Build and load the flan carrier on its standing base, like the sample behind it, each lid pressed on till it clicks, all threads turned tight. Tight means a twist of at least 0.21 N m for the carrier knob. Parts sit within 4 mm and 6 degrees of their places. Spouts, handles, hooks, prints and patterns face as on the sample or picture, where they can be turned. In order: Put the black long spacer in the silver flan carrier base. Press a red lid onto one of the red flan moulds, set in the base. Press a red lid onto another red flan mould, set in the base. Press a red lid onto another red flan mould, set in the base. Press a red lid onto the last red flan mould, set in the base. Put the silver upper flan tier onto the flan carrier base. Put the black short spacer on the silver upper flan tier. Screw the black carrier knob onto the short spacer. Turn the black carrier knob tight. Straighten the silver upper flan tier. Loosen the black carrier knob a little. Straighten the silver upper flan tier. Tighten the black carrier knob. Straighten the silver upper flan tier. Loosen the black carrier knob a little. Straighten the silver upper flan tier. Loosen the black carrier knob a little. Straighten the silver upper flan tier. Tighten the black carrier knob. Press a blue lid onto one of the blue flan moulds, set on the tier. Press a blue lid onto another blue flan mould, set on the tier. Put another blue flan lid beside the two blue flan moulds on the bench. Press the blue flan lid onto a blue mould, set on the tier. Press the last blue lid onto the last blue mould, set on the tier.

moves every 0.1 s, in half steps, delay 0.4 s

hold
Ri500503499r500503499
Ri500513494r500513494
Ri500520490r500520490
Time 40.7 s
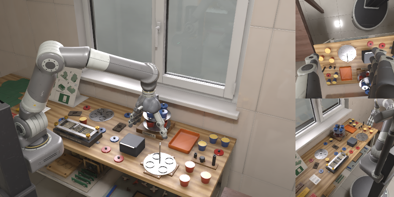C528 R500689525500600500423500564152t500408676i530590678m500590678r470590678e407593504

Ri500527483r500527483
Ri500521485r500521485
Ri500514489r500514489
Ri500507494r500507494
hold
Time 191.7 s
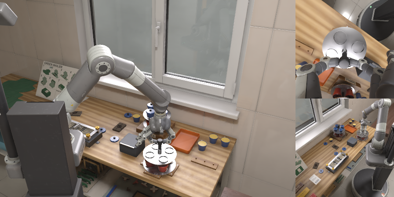C528 R515736556500600500400500504023t500474657i530620660m500521659r470619662e451601517

R499498498500606500500i500492505r500492505
R499498498500606500500
R499498498500606500500i500494504m500465477r500495503
R499498498500606500500i500493504r500496502
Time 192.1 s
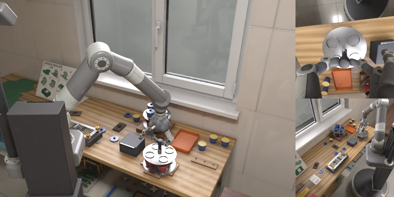C528 R515735556500600500429500570023t500475657i530610667m500521659r470610668e450600522

R497498500500606500500i500493504e492498523
R496498498500606500500i500493503r500498501
R496498498500606500500r500497501
R497498500500606500500
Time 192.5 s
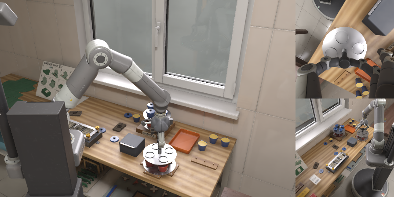C528 R515735556500600500502500600023t500475657i530602672m500522659r470602673e448599529

R497498500500606500500
R497498500500604500500r500497501
R497498500500604500500
R497498500500606500500
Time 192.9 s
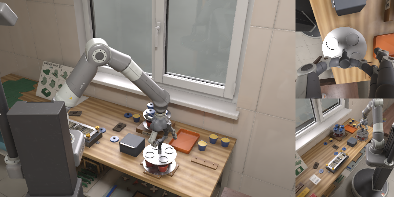C528 R515735556500600500574500567023t500475657i530594676m500522659r470598675e446599535

R497498500500606500500
R497498500500606500500
R497498500500606500500
R497498500500606500500e492506530
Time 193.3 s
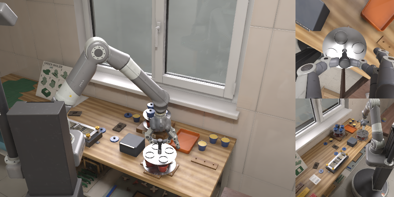C528 R515736556500600500600500493023t500475657i530594676m500522659r470595676e444599542

R497498500500606500500
R497498500500606500500
R497498500500606500500
R498500501500606500500
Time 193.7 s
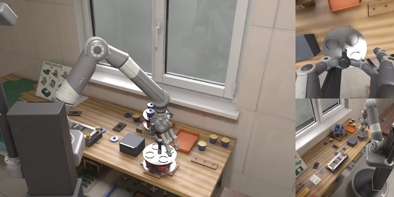C528 R515736556500600500563500423023t500475657i530594676m500522659r470595676e442600550

R498500501500606500500
R498498501500604500500e489514537
R498498501500604500500
R497500500500606500500
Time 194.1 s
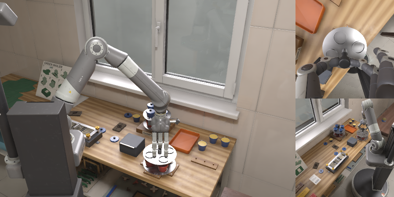C528 R515736556500600500487500401023t500475657i530594676m500522659r470595676e440602558

R497500500500606500500
R500498500500606500500
R499500498500606500500e489532547
R499500498498606501500
